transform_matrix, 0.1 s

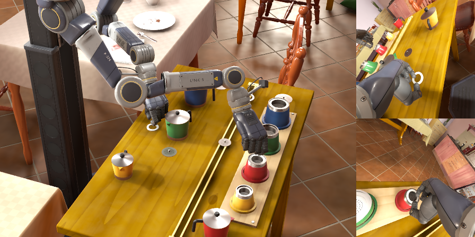R 653 -144 88, -1 0 -100, 79 -62 -1, 5, tips 18 32 106, 18 62 108, 7 43 74, -10 40 66, -21 39 60. L 264 -22 13, 0 0 -100, -70 71 0, 6, tips 18 -31 106, 18 -62 108, 7 -43 74, -10 -40 66, -22 -39 59. Base. Camera 908 -1452 1159, -29 76 -59, 93 36 0
right matrix: 0.618 0.787 -0.008 0.653 0.787 -0.618 0.005 -0.144 -0.001 -0.009 -1.000 0.088; gripper: 0.005; thumb: 0.018 0.032 0.106; index: 0.018 0.062 0.108; middle: 0.007 0.043 0.074; ring: -0.010 0.040 0.066; little: -0.021 0.039 0.060
left matrix: -0.715 -0.699 -0.003 0.264 -0.699 0.715 0.003 -0.022 0.001 0.004 -1.000 0.013; gripper: 0.006; thumb: 0.018 -0.031 0.106; index: 0.018 -0.062 0.108; middle: 0.007 -0.043 0.074; ring: -0.010 -0.040 0.066; little: -0.022 -0.039 0.059
base: 0.000 0.000 0.000

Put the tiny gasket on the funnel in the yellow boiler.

right matrix: 0.617 0.787 -0.008 0.653 0.787 -0.617 0.005 -0.144 0.000 -0.009 -1.000 0.088; index: 0.018 0.061 0.107; middle: 0.007 0.044 0.073; ring: -0.010 0.040 0.065; little: -0.021 0.039 0.059
left matrix: -0.715 -0.699 -0.001 0.264 -0.699 0.715 -0.005 -0.021 0.005 -0.003 -1.000 0.002; gripper: 0.007; index: 0.017 -0.062 0.108; little: -0.021 -0.039 0.059
